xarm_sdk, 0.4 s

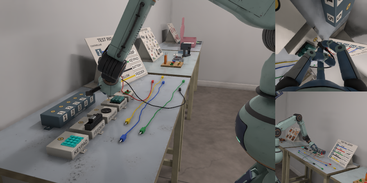R 578 -80 64, 39 -66 -64, 27 -58 77, 19, tips 0 28 102, 13 4 148, -10 3 146. Base. Camera 191 722 378, 29 -90 -33, -95 -31 0
arm.set_servo_cartesian([577.7, -79.9, 63.9, 129.8, -2.8, 27.9])
arm.set_gripper_position(111)
arm.move_thumb(0.0, 28.3, 102.5)
arm.move_index(13.0, 3.9, 147.7)
arm.move_middle(-9.6, 2.9, 145.5)
base.move(0.0, 0.0, 0.0)

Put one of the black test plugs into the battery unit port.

arm.set_servo_cartesian([577.7, -79.9, 50.1, 129.8, -2.9, 27.9])
arm.set_gripper_position(25)
arm.move_thumb(0.0, 28.2, 102.0)
arm.move_index(-2.2, 3.2, 141.5)
arm.move_middle(5.2, 0.7, 137.7)
base.move(-0.1, -0.2, 0.0)
